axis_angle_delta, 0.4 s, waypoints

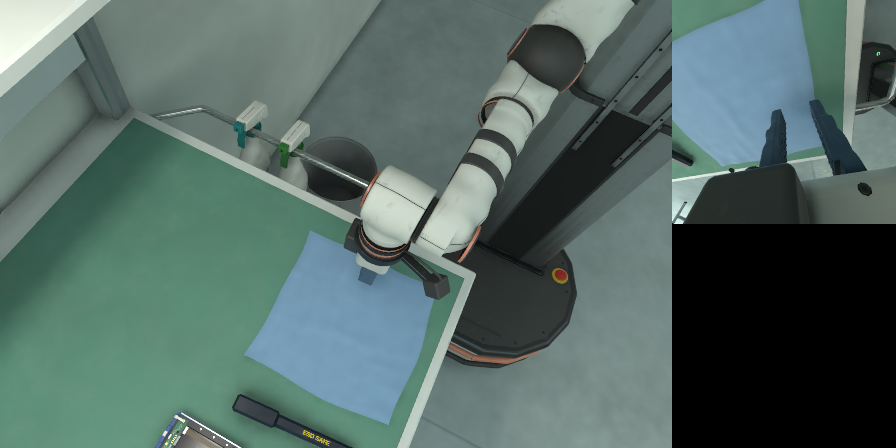R 455 -300 864, 0 0 -100, -100 -5 0, 32. Camera 736 -277 1523, -44 -14 -89, -45 89 9

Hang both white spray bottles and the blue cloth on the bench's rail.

position: -0.1 -0.1 -2.3; rotation: -0.75 -0.66 0.05 0.2
